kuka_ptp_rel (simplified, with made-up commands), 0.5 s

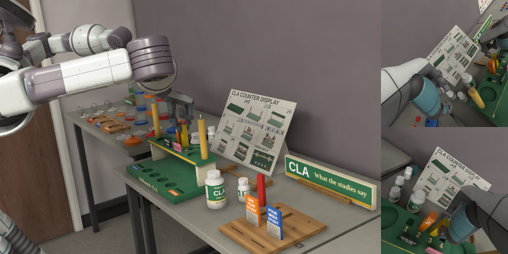R joints 123 26 -110 114 53 -66 88, 676 72 212, 2 0 -100, 97 22 2, 4, tips 22 40 153, 24 74 154, 9 55 78. L joints 141 78 -113 125 77 -60 37, 622 330 332, 0 0 -100, -97 25 0, 26, tips 22 -35 153, 34 -81 155, 9 -81 154. Torso joints 484. Base. Camera 269 -1640 744, 24 93 -29, 96 -28 -10

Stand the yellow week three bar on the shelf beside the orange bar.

R: PTP_REL {A1 -0.20, A2 0.02, A3 0.05, A4 -0.08, A5 -0.15, A6 -0.01, A7 -0.07}
R: GRIP(0.0)
L: PTP_REL {A1 -0.01, A2 -0.03, A3 0.00, A4 -0.08, A5 0.05, A6 0.03, A7 -0.06}
L: GRIP(26.1)
